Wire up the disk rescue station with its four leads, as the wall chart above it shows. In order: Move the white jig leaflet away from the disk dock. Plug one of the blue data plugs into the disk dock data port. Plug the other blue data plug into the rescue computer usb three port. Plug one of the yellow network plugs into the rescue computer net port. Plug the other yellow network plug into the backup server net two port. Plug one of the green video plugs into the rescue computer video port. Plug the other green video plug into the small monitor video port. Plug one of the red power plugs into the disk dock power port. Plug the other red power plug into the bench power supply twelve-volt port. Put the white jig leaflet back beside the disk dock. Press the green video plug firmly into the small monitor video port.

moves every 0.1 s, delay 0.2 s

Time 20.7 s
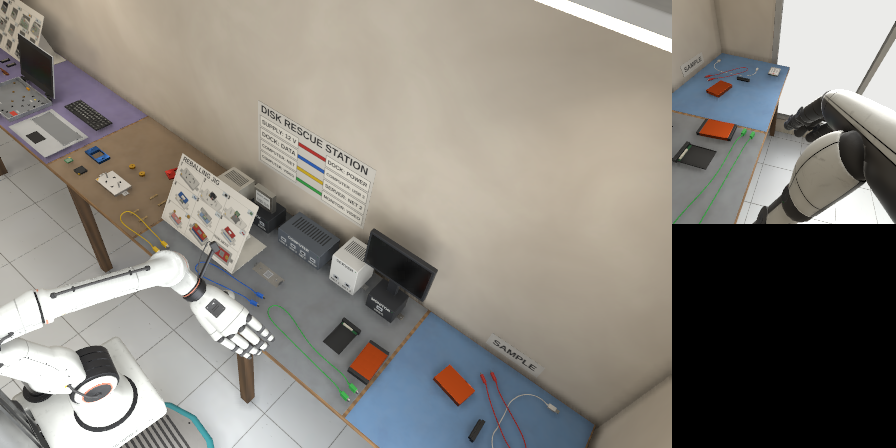C547 R470803428531590531571500429136t521485675i530648677m506649678r482650673l460647646e339738369

hold
R500497500
R500490500e500491500
R500482500e500482500
R501476500e500478500
R500475500e500479500
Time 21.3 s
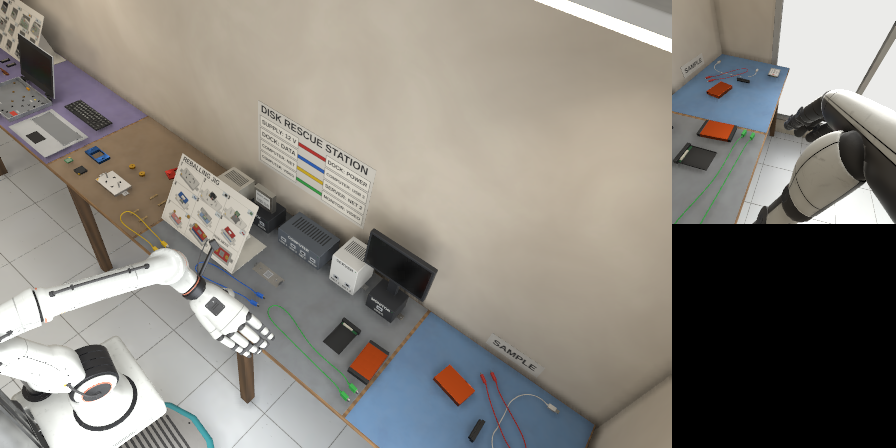C547 R470798428531590531571500429136t521485675i530648677m506649678r482650673l460647646e339734369

R500478499e500480500
R500481500e500479500
R501488500e501481501
hold
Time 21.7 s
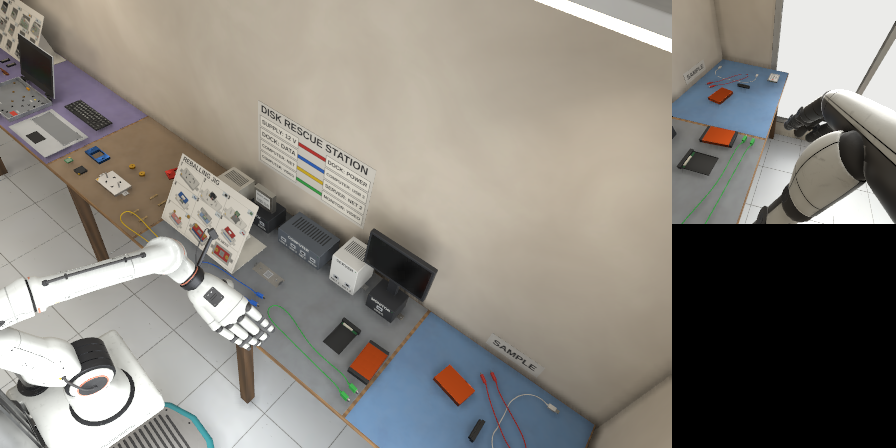C547 R470789428531590531571500429136t521485675i530648677m506649678r482650673l460647646e339725369

hold
hold
hold
hold
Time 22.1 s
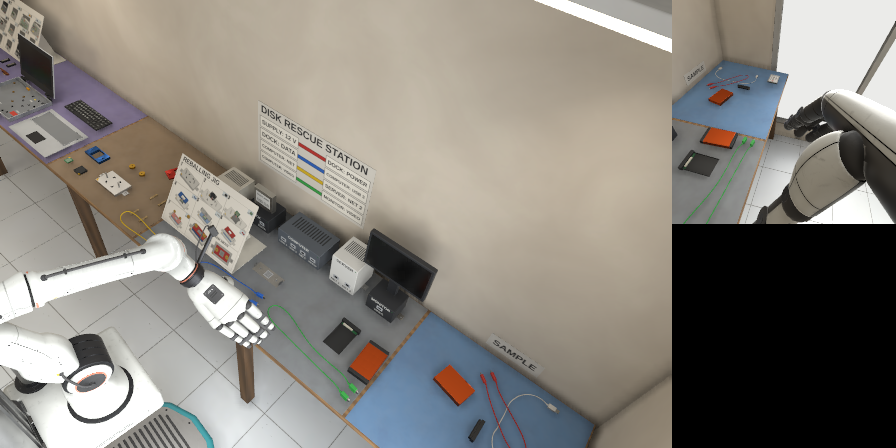C547 R470788428531590531571500429136t521484675i530648677m506649678r482650673l460647646e339722369

Rm500499500
Ri498500500m500483501r500491501l500499501
Ri495500500m500439481r500454496l502475509
Ri493500499m502420447r502415462l507432500
R500500500i494500499m503443438r503427433l510414462
Rm502479458r503464436l506445435
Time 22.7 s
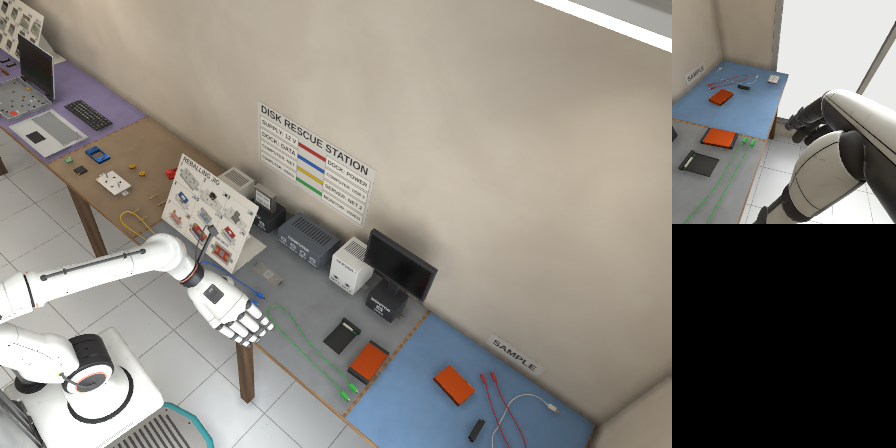C547 R470788428531590531571500429118t521484675i526648677m505600667r482613671l462628653e339722369

Rm501496483r501493468l501484448
Rm501499491r501499492l500500480
Rr500501493l501500492
Rl501500495
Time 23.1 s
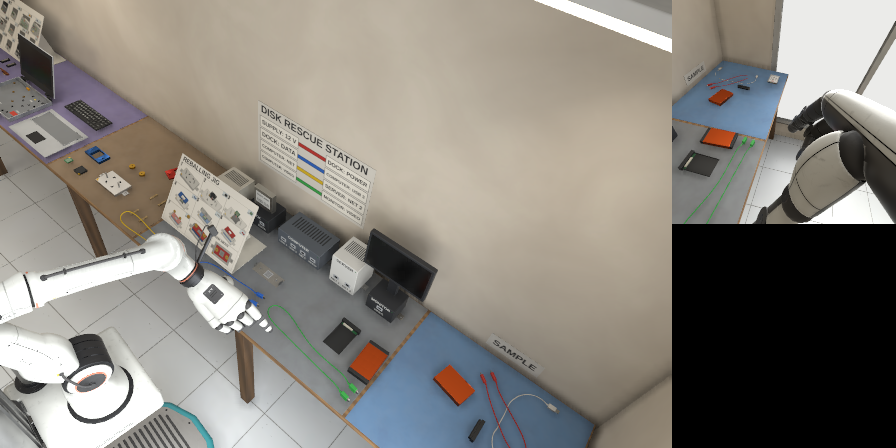C547 R470788428531590531571500429099t521484675i521648676m508562611r486556600l469555590e339722369

Rm500500499l501500497
Rt500501500i500495501l500500499
R502499500501498501500t500506501i500486502
R506497499503495502500t500511501i500482501
